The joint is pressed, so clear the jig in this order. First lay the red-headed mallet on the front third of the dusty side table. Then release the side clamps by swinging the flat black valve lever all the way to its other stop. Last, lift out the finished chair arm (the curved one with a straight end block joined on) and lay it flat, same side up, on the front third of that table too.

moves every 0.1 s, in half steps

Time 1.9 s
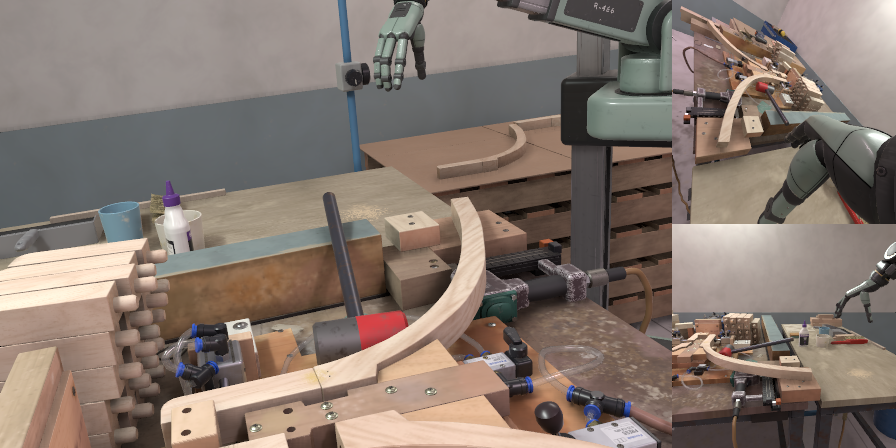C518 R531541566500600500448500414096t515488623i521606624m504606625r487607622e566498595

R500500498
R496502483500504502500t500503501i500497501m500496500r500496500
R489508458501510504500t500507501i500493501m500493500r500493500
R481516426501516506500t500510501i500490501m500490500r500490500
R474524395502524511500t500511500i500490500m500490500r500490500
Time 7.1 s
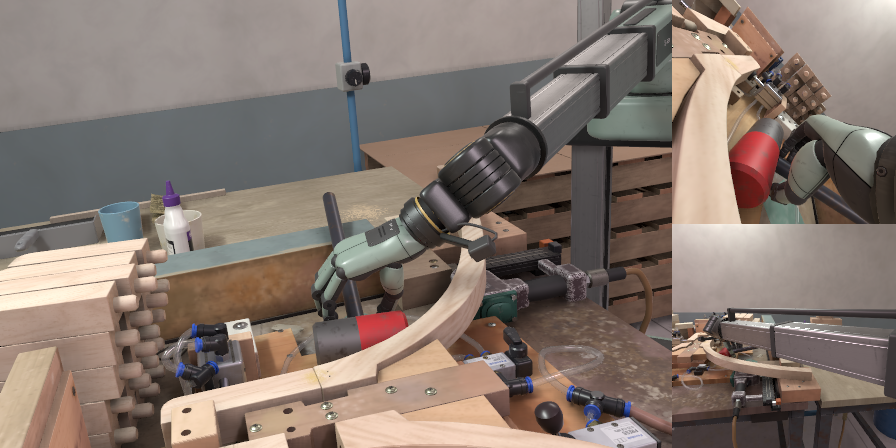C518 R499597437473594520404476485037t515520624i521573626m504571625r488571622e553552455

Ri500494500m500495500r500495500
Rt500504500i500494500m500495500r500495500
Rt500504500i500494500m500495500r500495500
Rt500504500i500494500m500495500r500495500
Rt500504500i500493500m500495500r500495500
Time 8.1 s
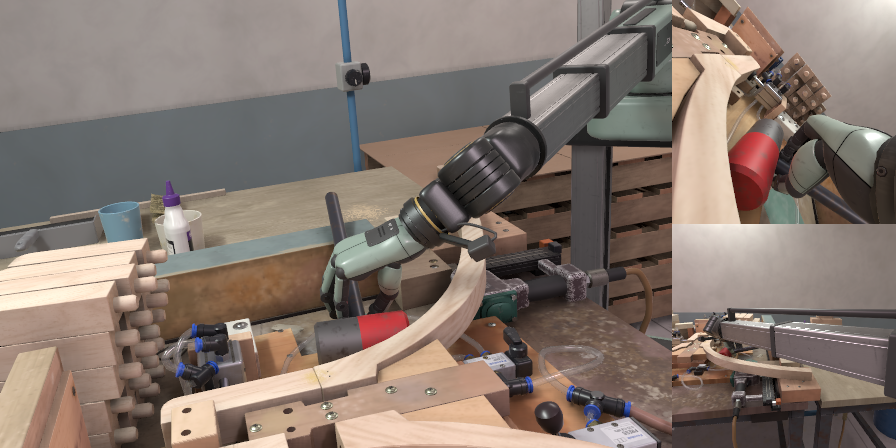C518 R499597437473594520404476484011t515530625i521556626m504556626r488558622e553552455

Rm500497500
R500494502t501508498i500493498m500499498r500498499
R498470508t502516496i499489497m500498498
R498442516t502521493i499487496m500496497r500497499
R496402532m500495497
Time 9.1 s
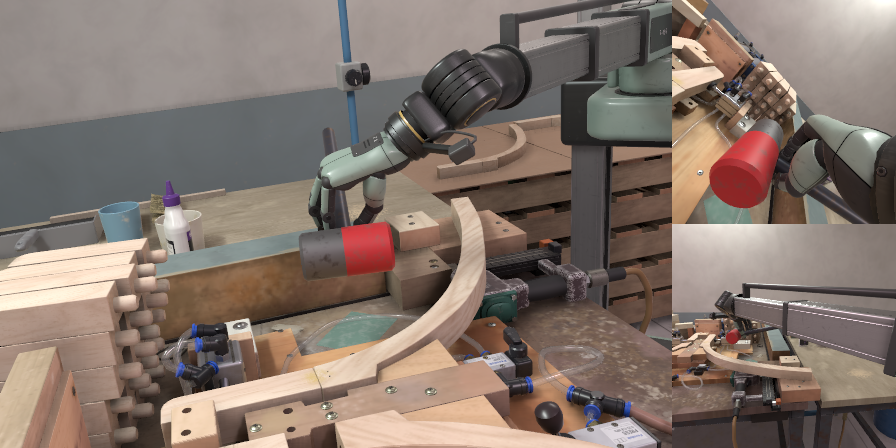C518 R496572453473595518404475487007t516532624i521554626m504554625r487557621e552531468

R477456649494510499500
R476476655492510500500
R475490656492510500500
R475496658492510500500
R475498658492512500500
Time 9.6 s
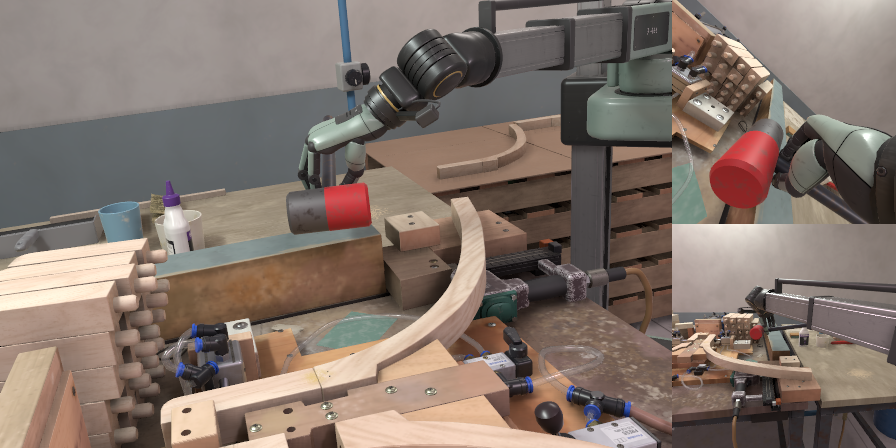C518 R492569481474596515403475494007t516532624i521554626m505554625r487557621e550527494

R475500658492512500500
R475500658492512500500
R473500658492510500500
R473502658492510500500
R473506658492510500500
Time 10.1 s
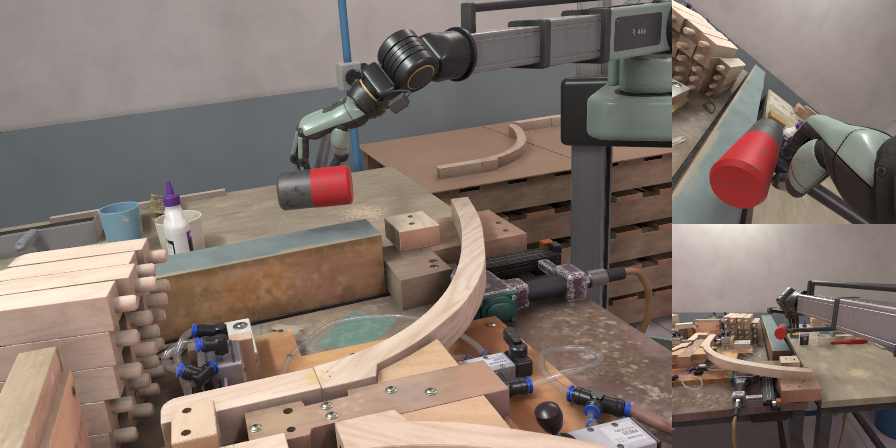C518 R487570511475596511403475502007t516532624i521554626m505554625r487557621e547528520

R473514656492510500500
R473520656492508500500
R474528654494508501500
R472532652494506501500
R473540650494506501500i499486494m500496498r500498499
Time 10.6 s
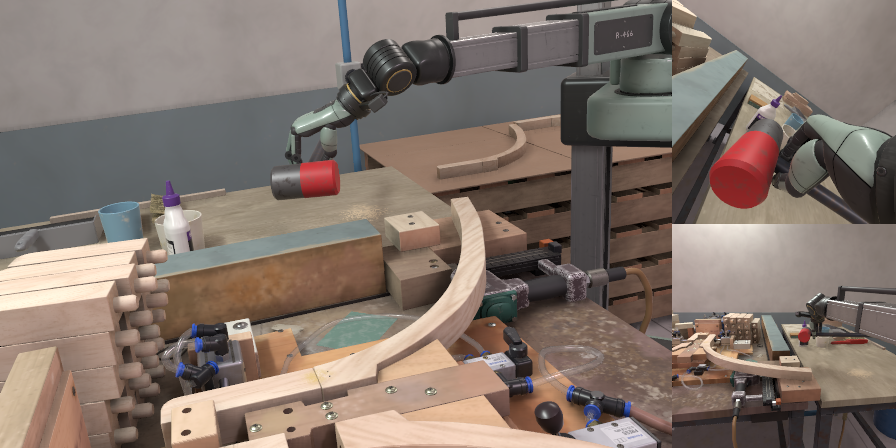C518 R481575539476597507403475508007t516532624i521554626m505554625r487557621e544532546

R471546647492506500500
R472554645492504500500
R471560641492504500500
R472566637494502501500
R473570631494502501500
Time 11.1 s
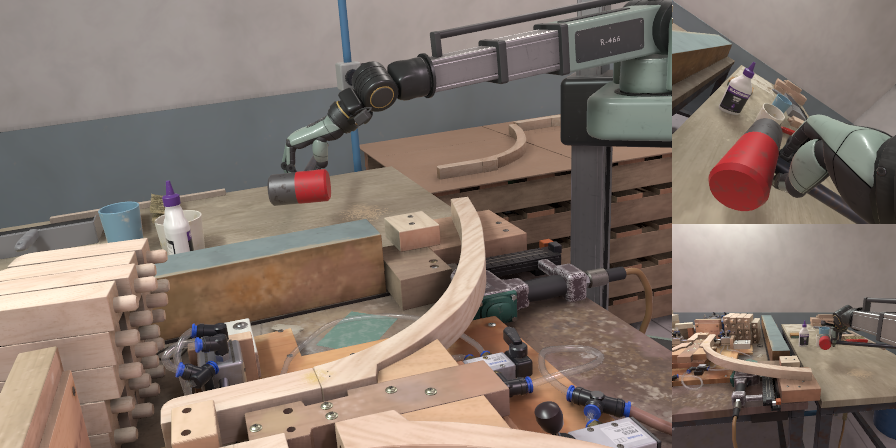C518 R476586566476597503404476512007t515531624i522553626m504554625r487557621e539541570

R477564614
R480552592496502501500
R488534559
hold
hold
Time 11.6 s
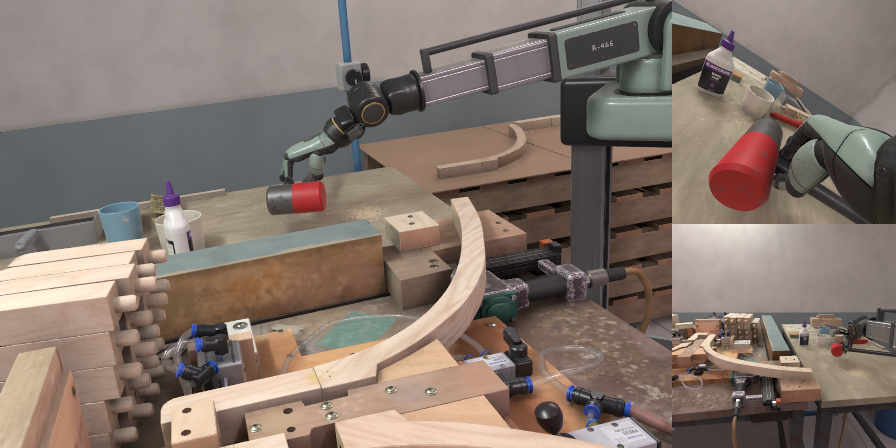C518 R473595580475597500404476513007t515531624i522553626m504554625r487557621e537549584

hold
hold
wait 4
R503494497
hold
hold
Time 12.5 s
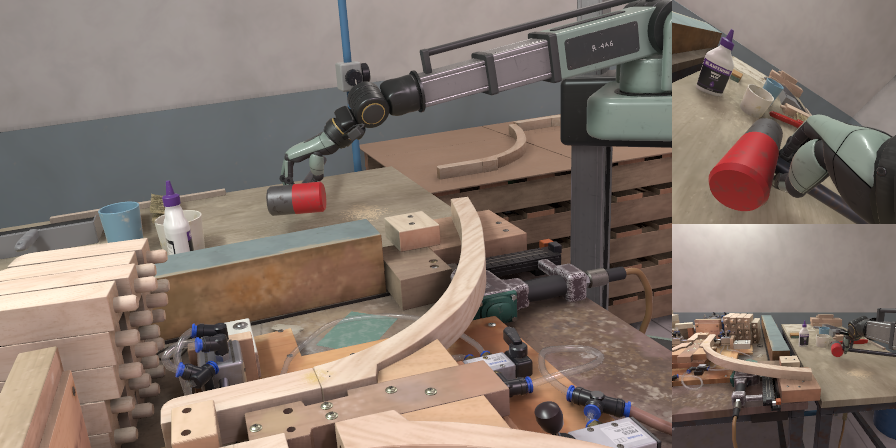C518 R473595580475597500404476513007t515531624i522553626m504554625r487557621e537550584

hold
hold
R502516499495500503500
R502536499492500506500
R502550500490500506500
R502548500492500506500
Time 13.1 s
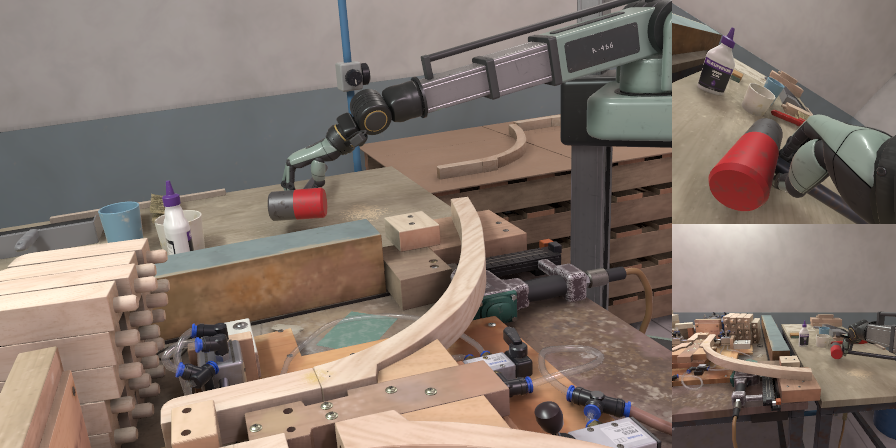C518 R473600580473596498404474514007t515531624i522553626m504554625r487557621e538554585

R502542500
R500532498
R500520498
hold
R502500499t502519494i497486494r501497499
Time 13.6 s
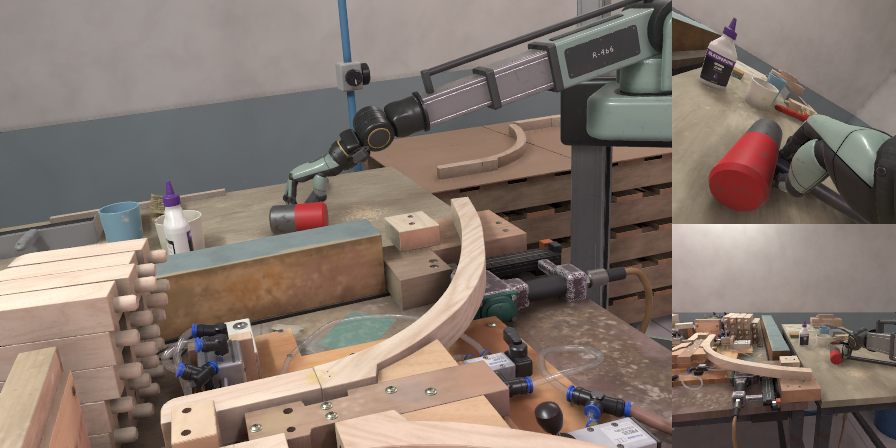C518 R473606580472596496405472515007t515532624i522553626m504554625r487557621e538560586

hold
hold
hold
R500500500t502514496i501490496m500498499r500498499
R500498500t501505499i501497499m500499500r500499500
Rt500499500i500501500m500501500r500501500
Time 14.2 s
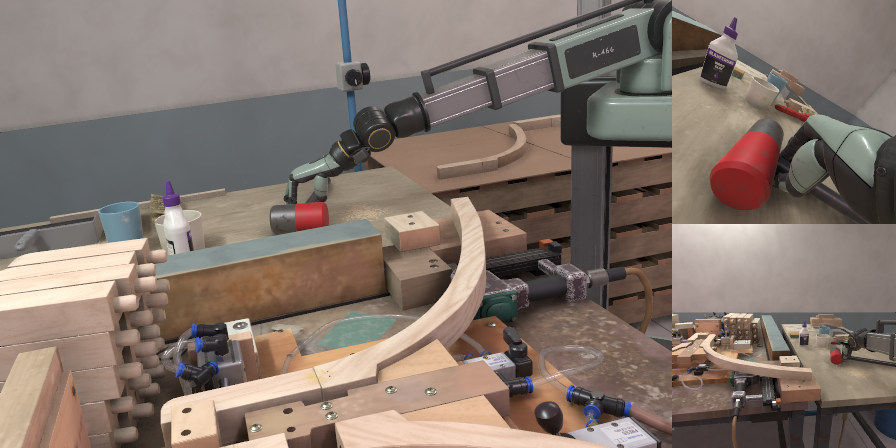C518 R473606580472596496405473514007t515532624i520554626m504553625r488557621e538560586

R500490500
R500468502t500499500i499501500m500502500r500502500
R501438502r500502500
R503402495t500499500i499503500m500503500r500503500
R507376479t500499499i500508499m500508499r500506500
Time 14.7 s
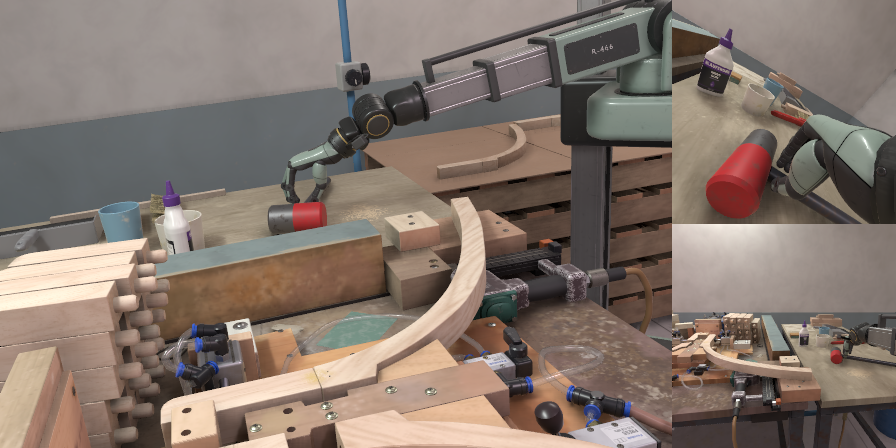C518 R473598580472596496405473515015t515527625i518557626m504557625r488560621e538555586

R514372452t501494499i501513499m500513499r500510500
R518378424t500491500i502514500m500514500r500511500
R526390399498500500500t500489500i502512500m500512500r500512500
R536404383496500499500t500489500i501511500m500511500r500511500
R547428373495500497500t500493500i501507500m500507500
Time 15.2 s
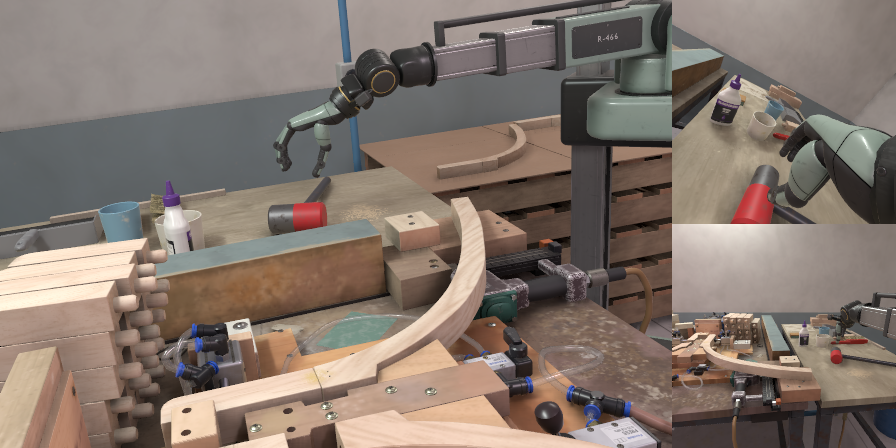C518 R477576565472596495405473515049t515513624i520577625m504577625r488577621e541536575

R556450367493502494500t500498500
R563470365491502494500t500501500
R568484362490504491500t500502500
R570492362490504491500
R572496361490504491500
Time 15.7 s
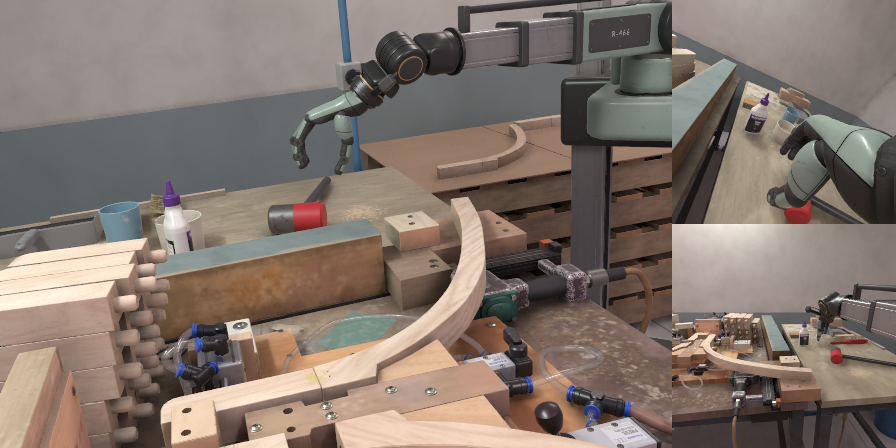C518 R489571539476597490404478518051t515513624i521579625m504579625r488579621e550530556

R572498361490502491500t500501500
R572500361490502491500
R572500361490502491500
R572500363488504491500
R574500363488504491500
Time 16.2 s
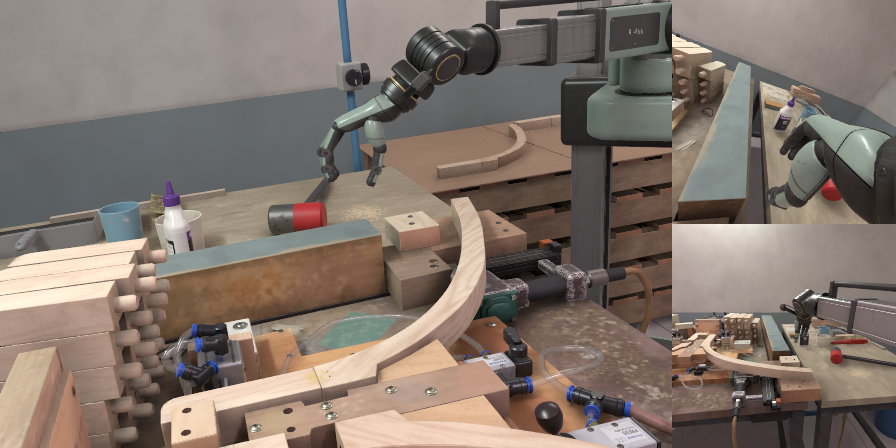C518 R503571513481597484404484522050t515514624i521579625m504579625r488579621e559528536

R574498363488504491500
R574498363490502491500
R572498361490502491500
R572500361490502491500
R572500361488504491500
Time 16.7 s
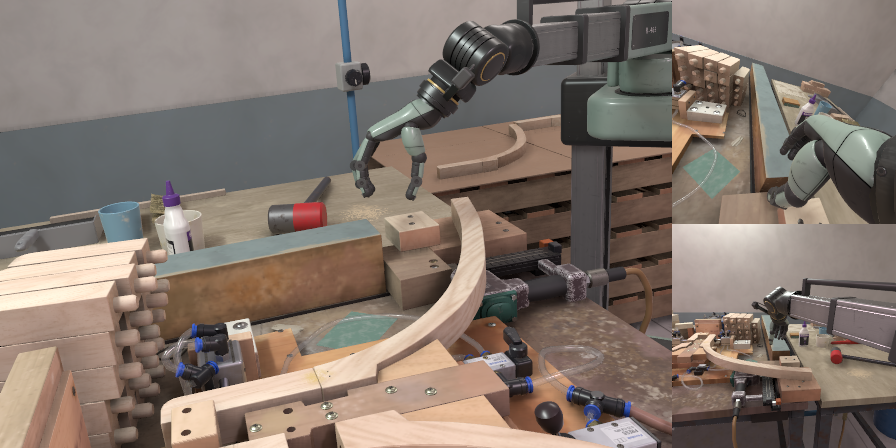C518 R516571488485596478403491524050t515514624i521579625m504579625r488579621e568527515

R572500363488504491500
R572498363488504491500
R572500363490502491500
R572500361490502491500
R570506360490502491500
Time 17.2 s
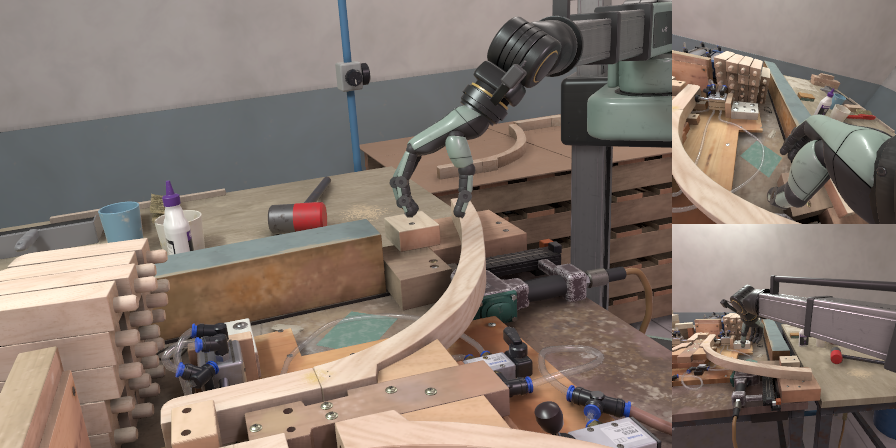C518 R530572462490595471404498527050t515514624i521579625m504579625r488579621e577526494

R566512360490502491500
R562520361491502494500
R556528359493502494500
R552538360
R545546365497502497500
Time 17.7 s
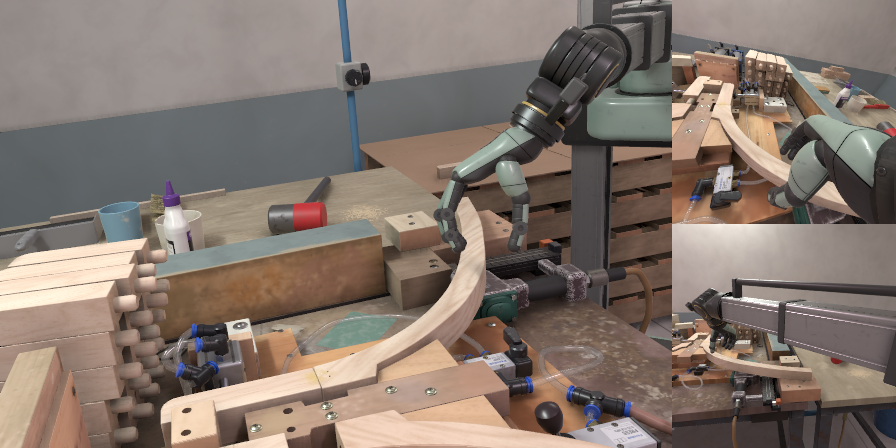C518 R540575438493594467404502528050t515514624i521579625m504579625r488579621e584529472

R536546381
R527540404
R517526438
hold
hold
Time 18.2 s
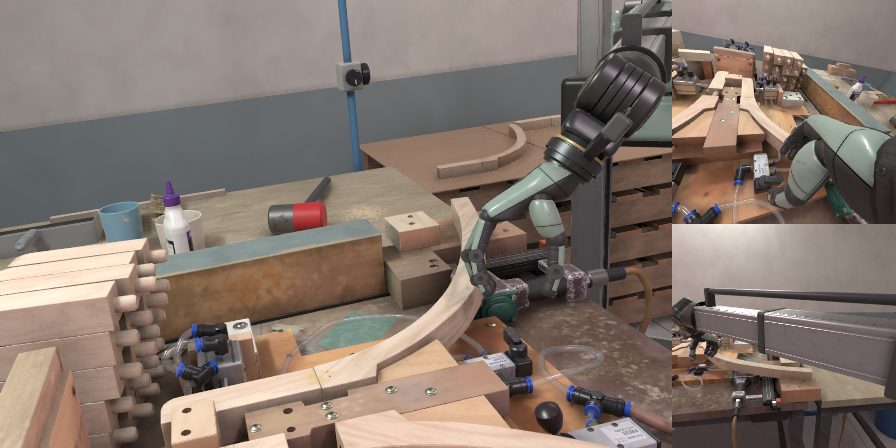C518 R545582420493594467404503529050t515514624i521579625m504579625r488579621e587535455

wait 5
R498500501
R497500503
hold
hold
hold
hold
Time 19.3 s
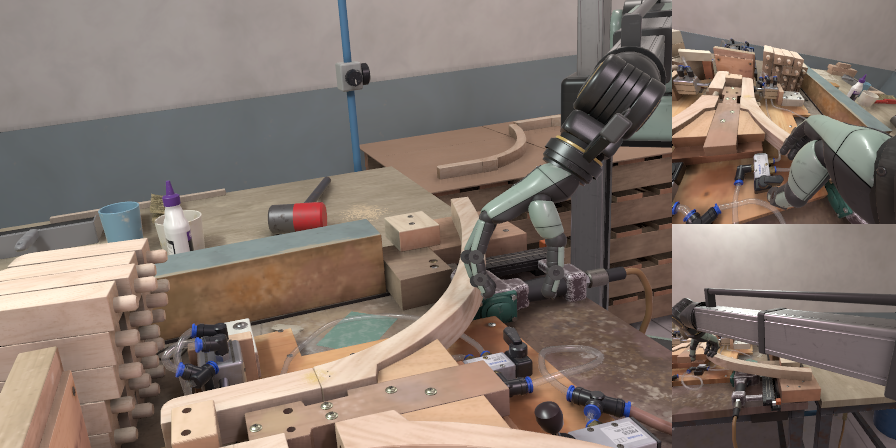C518 R545583421493594466404503529050t515514624i521579625m504579625r488579621e587535455

R502522500
R503546503
R505564503
R505568503
R505562503
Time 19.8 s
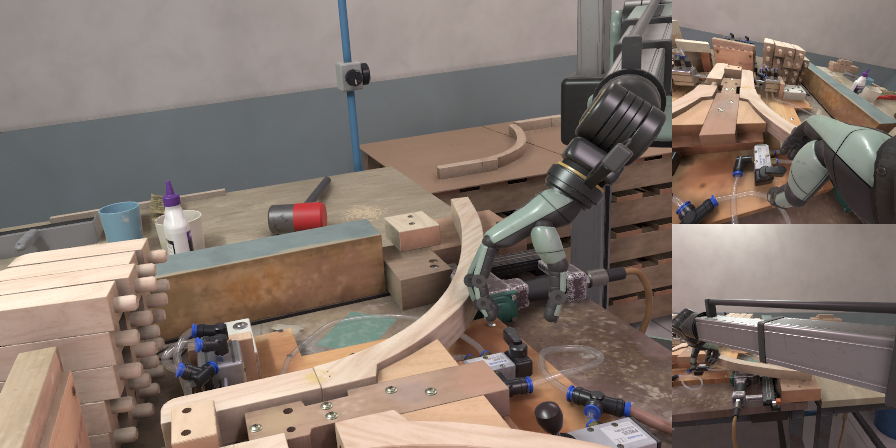C518 R546591421493594466404503529050t515514624i521579625m504579625r488579621e588541456

R506550501
R514534503
R524518504
R534508506
R538502505
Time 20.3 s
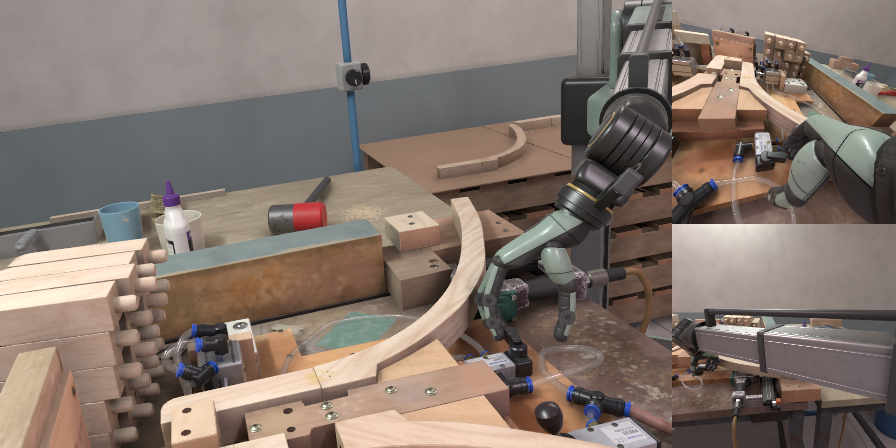C518 R549597422493594466404503529052t515514624i522582625m504579625r488579621e591547456

R539500501
R538500495i499496500
R534500487i499496500
R529500482
R524500479i500497500
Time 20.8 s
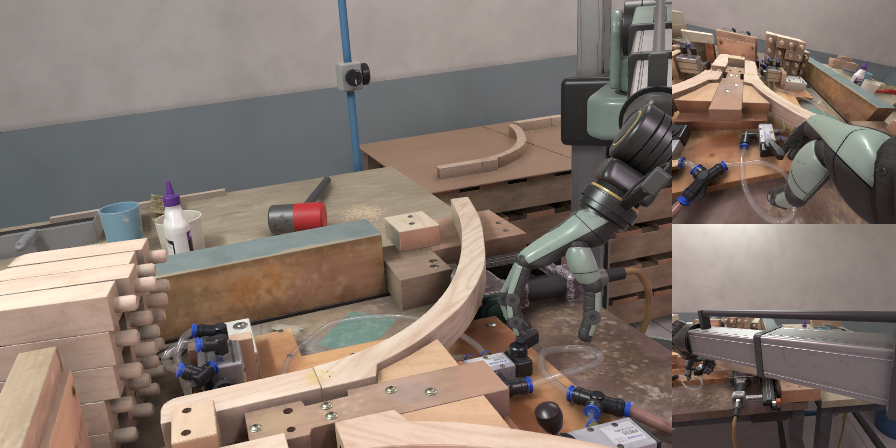C518 R556597420493594467404503529052t515514624i520584625m504579625r488579621e596547456

R522500476
R517500479i501491500
R512500482i501487500
Ri502483500
Ri502480499
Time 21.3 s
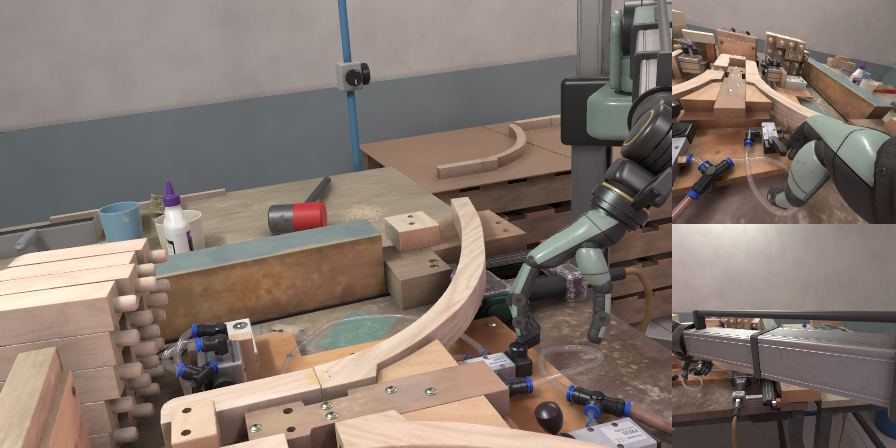C518 R557597419492594467405503531055t515514624i518590625m504579625r488579621e598547453

Ri502478499
Ri502477498
Ri503476498
Ri503474498
R504500493t500496500i503477498m500504500r500505500
R492492506t500492500i503481499m500508500r500508500
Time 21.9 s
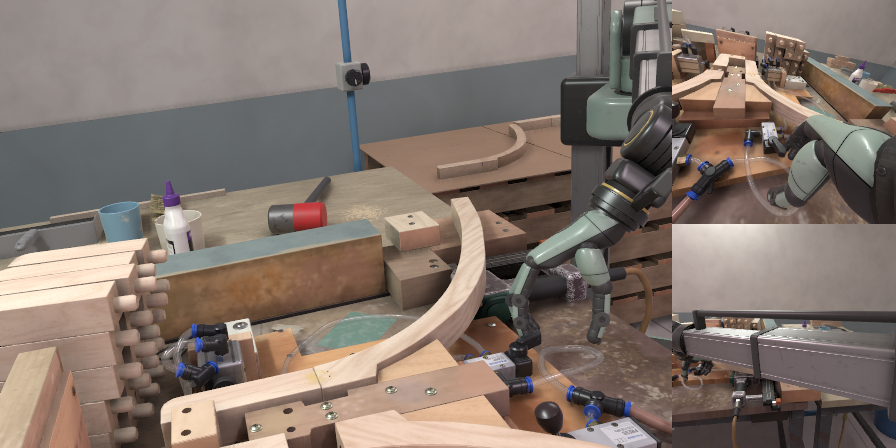C518 R557597419492594467405503531055t515514624i519587625m504580625r488581621e598547453

R480480522t500490500i504485500m500510500r500510500
R473446528t500491500i504487501m500508500r500508500
R468412531500498500500i503490500
R458398529507502506500i501497500
R446408526518510510500i499511500
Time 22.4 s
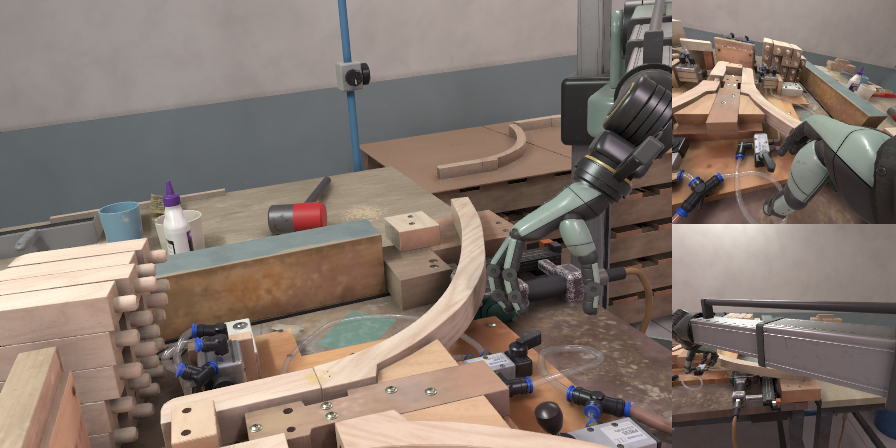C518 R553587423493594467405503530066t515502624i524575626m504591625r488592621e595539458

R435434522526516519500i498515500
R430462518532520522500i498513499
R428480516533522524500
R429490514535522525500
R429494514535522525500
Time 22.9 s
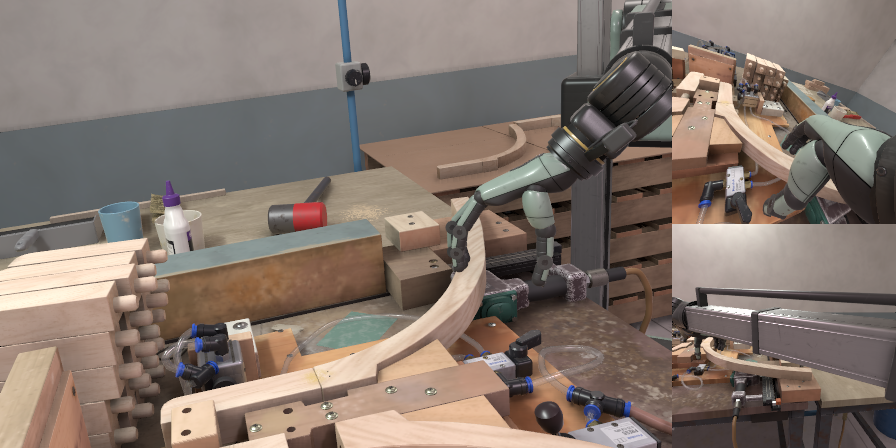C518 R540579428478597487409485539074t515502624i521591625m504591625r488592621e589535450

R431494512534522522500
R442496511530520520500
R453496509525516516500
R470498505
R483498504509506506500
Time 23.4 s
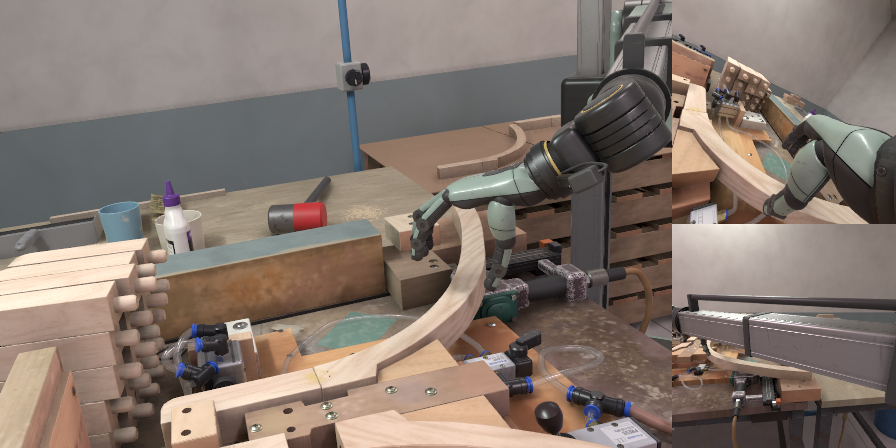C518 R529578430466594508417466545074t515502624i521591625m504591625r488592621e582540440

hold
hold
hold
R500520502t500502500i500496500m500498500r500498500
R500540502502502499500t500505500i500493500m500495500r500494500
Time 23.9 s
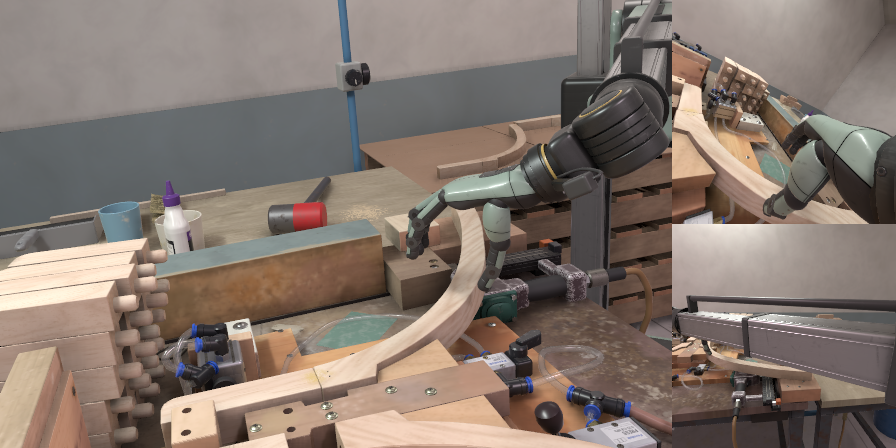C518 R528579431465593510418464545073t515502624i521590625m504591625r488591621e581540439

R498560501i500493500m500495500
R498568501t500505500i500494500m500495500r500495500
R498568501t500505500i500494500m500495500r500495500
R500560502i500494500m500495500r500495500
R500542500t500504500i500495500m500495500r500495500
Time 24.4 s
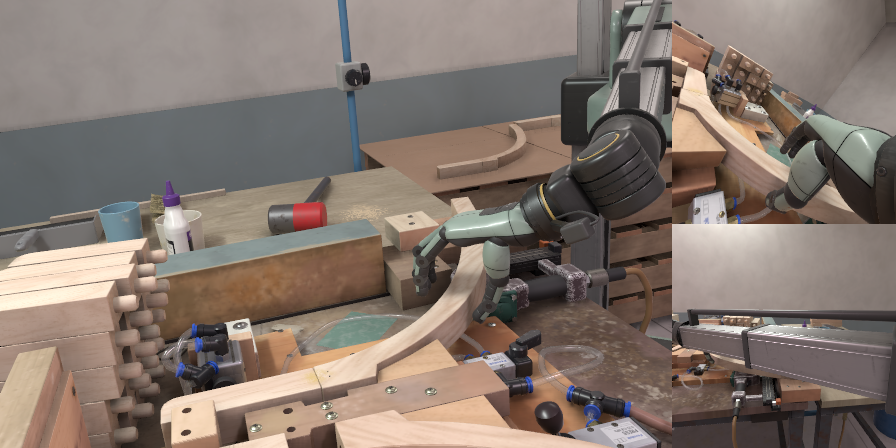C518 R528590431465593511419464546056t515510624i521579625m504582625r488582621e581551439

Rt500504500i500495500m500495500r500495500
Rt500504500i500495500m500495500r500495500
Rt500504500m500495500r500495500
Rt500504500i500496500m500496500r500495500
Rt500505500i500496500m500496500r500495500
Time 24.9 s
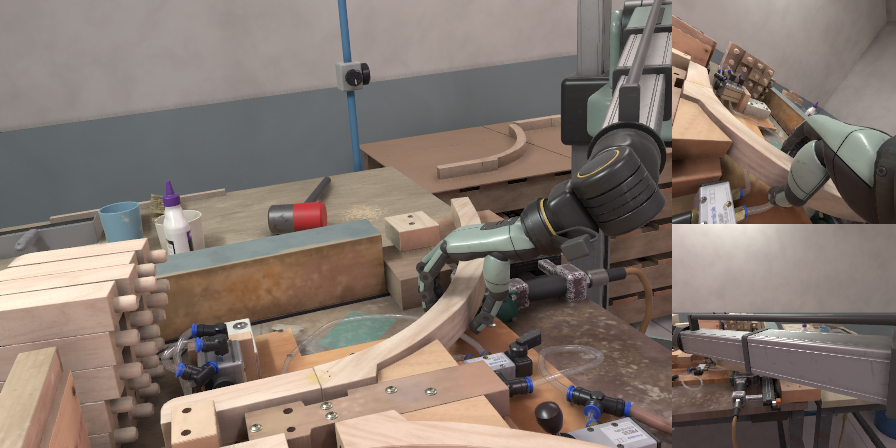C518 R528593431465593511419464546043t515515624i521573625m504575625r488575621e581554439

Rt500505500m500496500r500495500
Rt500505500i500496500m500496500r500496500
Rt500505500m500496500r500496500
Rt501500500i500496500m500496500r500496500
Ri500501500m500496500r500501500
Rm500496500r500501500
Rt500508499i499497500m500499500r500499500
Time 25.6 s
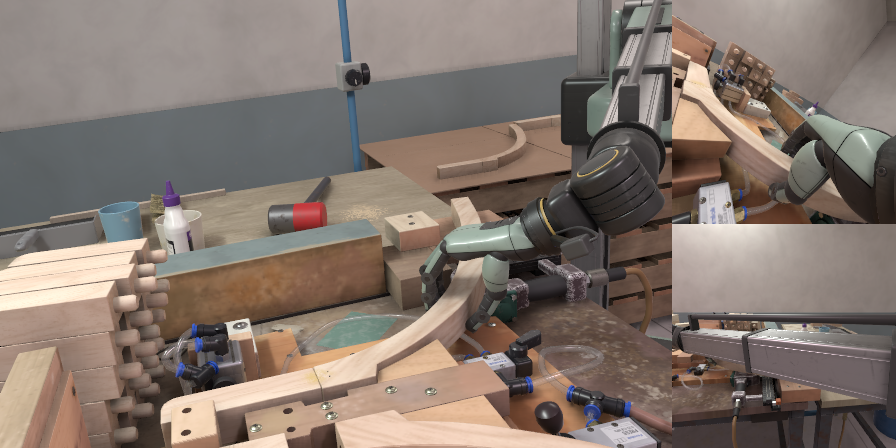C518 R528593431465593511418464546034t515519624i521569625m504567626r488570622e581553439

Rt501524494i499487497m500495498r500497499
Rt503537488i499480494m500491496r500495499
Rt504540484i499478492m500488495r500494498
Ri499477491m500487495
Rt504539484i500476491
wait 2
R498472501
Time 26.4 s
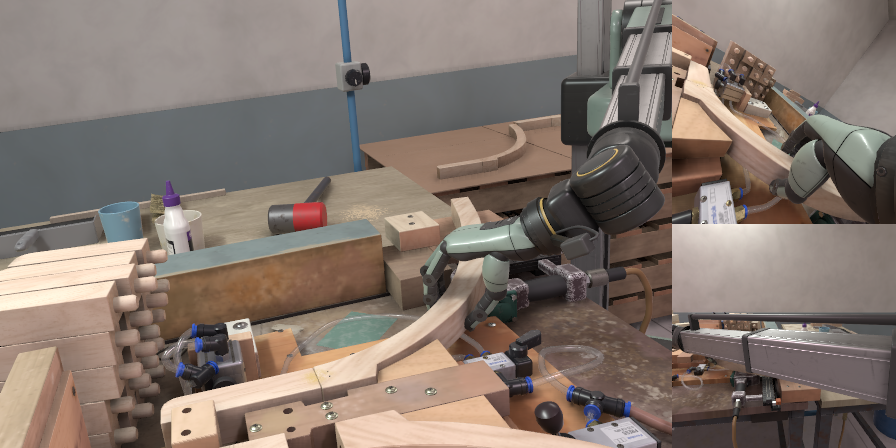C518 R528594431466593511418465546029t516523624i522567625m504567625r487569621e581553439

R498448501
R501420504
R509404513
R524392530
R539386552
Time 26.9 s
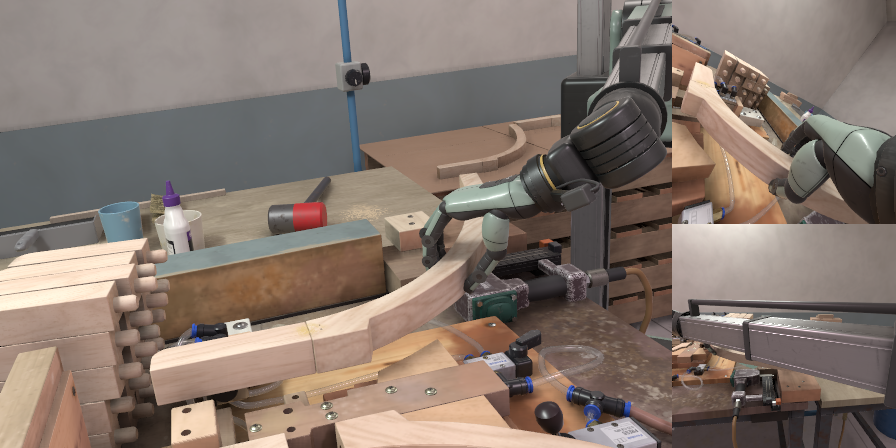C518 R529582432466594510418466546029t517523624i522567625m504567625r487568621e581543440

R549388579t501539484m501487495
R552398601
R539420622501498502500
R524446639
R505470651501496502500
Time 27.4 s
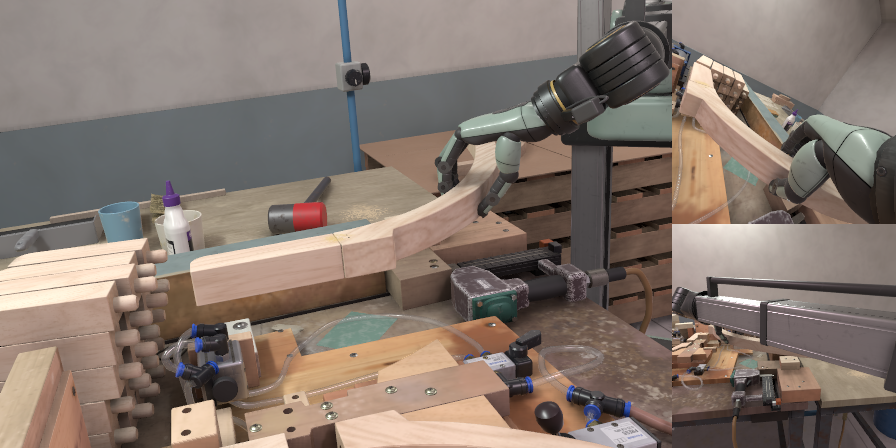C518 R537565450466594510418466545029t517523624i522567625m504567625r487568621e589528458

R493486659503494503500
R486496661
R484500661503494503500
R482502660503494503500
R482504660501494502500
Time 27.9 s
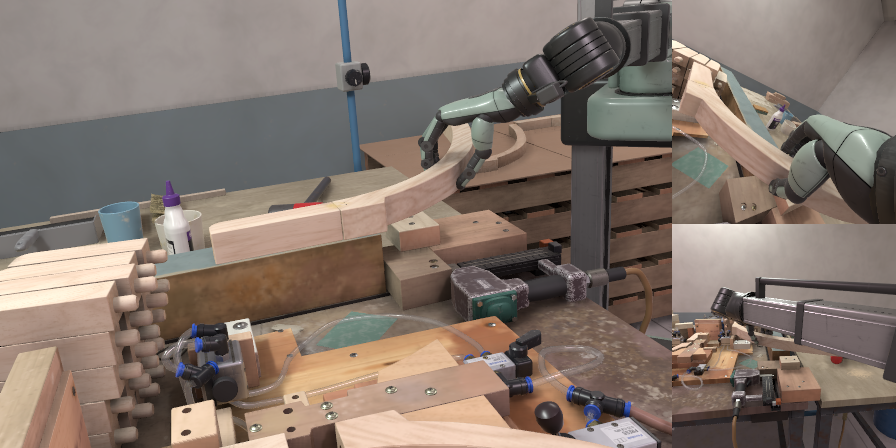C518 R535565482466593509416465542029t516523624i522567625m504567625r487568621e590528488

R482504660501494502500t500539484r501495499
R482502660501494502500
R484502661501494502500
R484502661503494503500
R484502661501494502500
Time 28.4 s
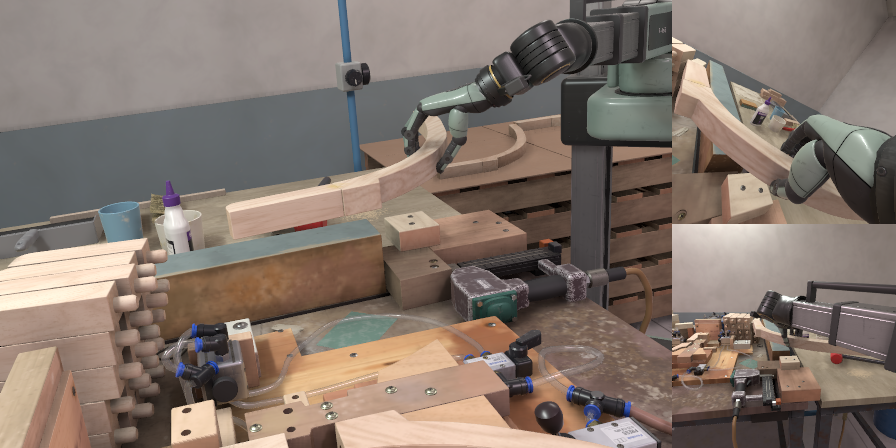C518 R531566512465593508414465538029t515523624i522567625m504567626r488569622e590529517

R485502659501494502500
R483502658501494502500
R483502658
R483504658503494503500
R483506658
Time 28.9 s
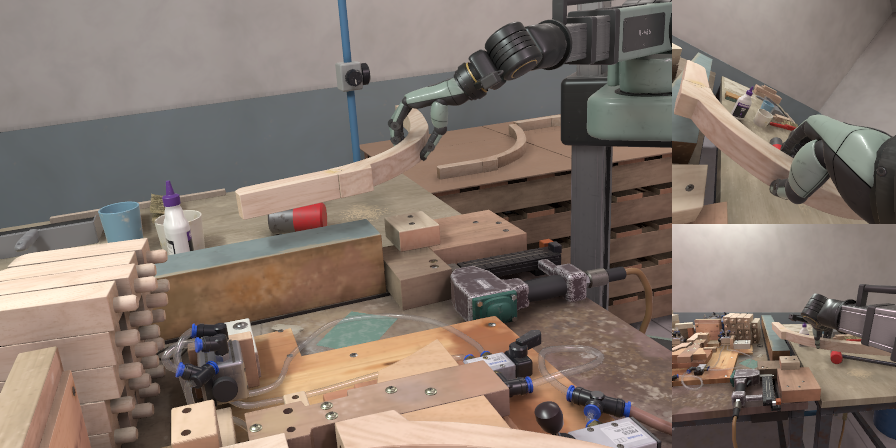C518 R528568542465594506413465535029t515523624i522567625m504567626r488569622e590530545

R483518656501494504500
R484532653
R483554642501496504500
R484576630
R484598611503498503500
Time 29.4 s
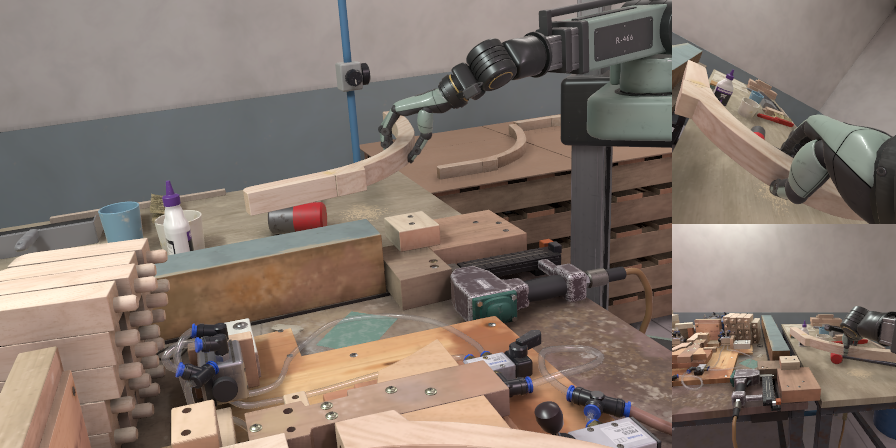C518 R524577569464593505412465532029t515523624i522567625m504567626r488569622e590537570

R486612593
R490606569
R492590550
R495560530
hold
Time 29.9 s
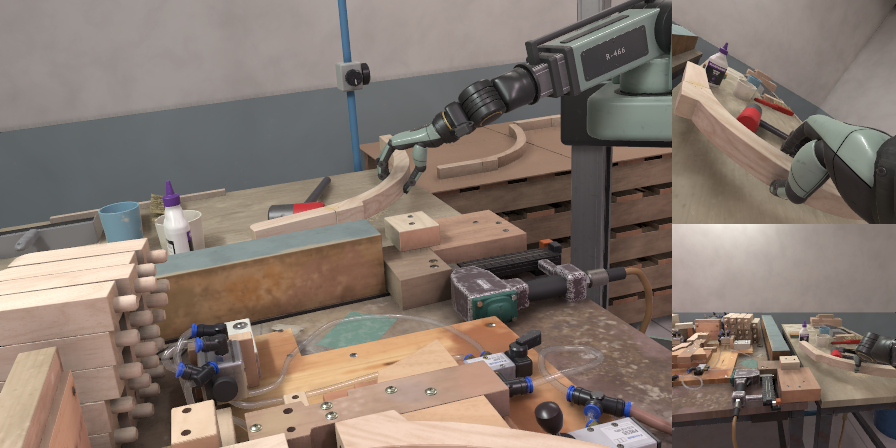C518 R522595581464593506412464532029t515523624i522567625m504567626r488569622e589551581

Rt502539484m501486493r500493498
hold
hold
hold
hold
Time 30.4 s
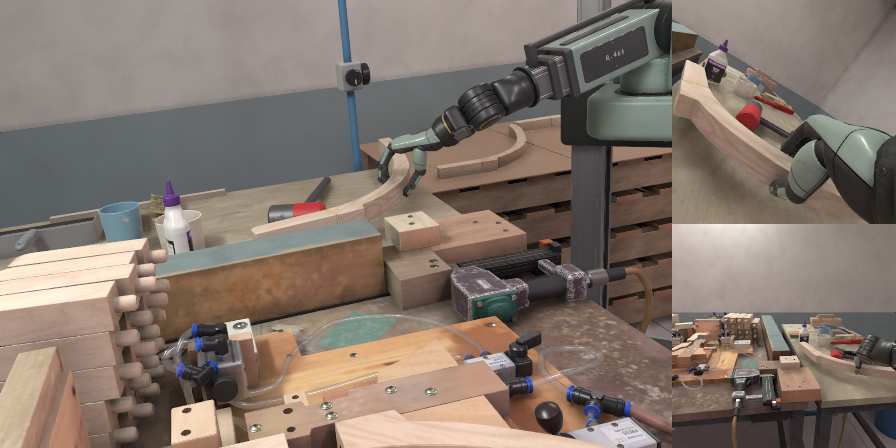C518 R522596581464593506412464532029t515523624i522566625m505567625r488569622e589553581

hold
R500494498
hold
hold
R502514499500498502500
R502532499500496502500
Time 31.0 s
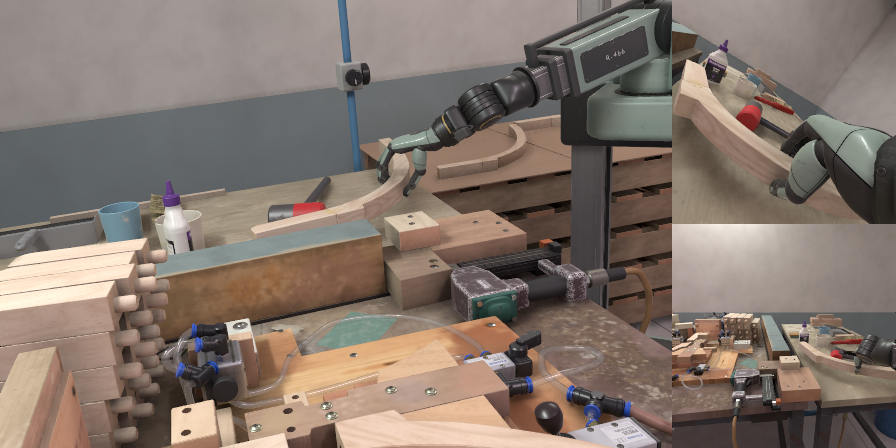C518 R522596581464593506412464532029t515523624i522566625m505567625r488569622e589553581

R502544499
R500542498501496502500
R500536498
R500530498
hold
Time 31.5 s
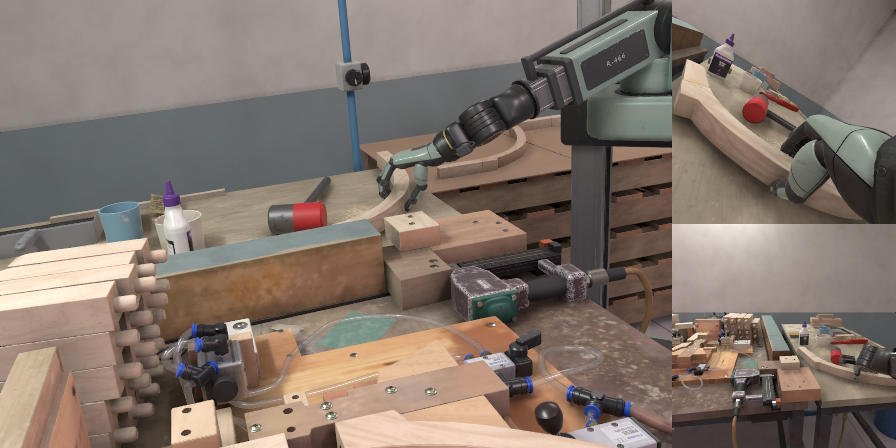C518 R522605581464593505411464530029t515523624i522566625m505567625r488569622e589559582

R502508500
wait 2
R500498500
hold
R498500500500500500500t502531490i498482494m499490496r500495499
Rt500511498i499494499m500496499r500498500
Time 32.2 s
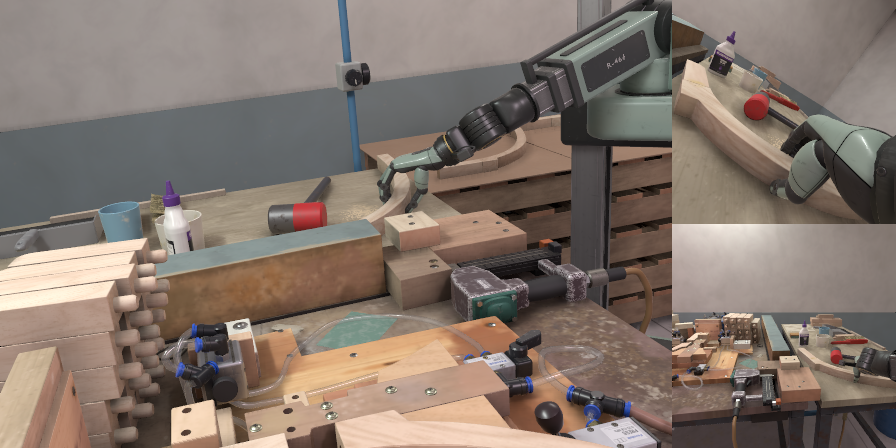C518 R523606581464593505411465530029t515523624i522567625m505567625r488569622e588560582

R500498500t500499500i501500500m501500500r500501500
R500498498i501500500m501500500
R500492498t500499500i501500500m500501500r500501500
R499472498i500501500r500501500
R499446498t500498499i500503499m500503499r500503500
